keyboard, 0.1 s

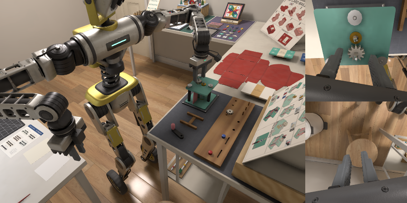R -284 521 370, 0 100 0, 26 0 97, 20. L 196 570 840, 0 100 0, -80 0 -60, 50. Base. Camera 715, -5 65 76, 100 8 0

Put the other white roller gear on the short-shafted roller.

L> d12 r5 s12 q6
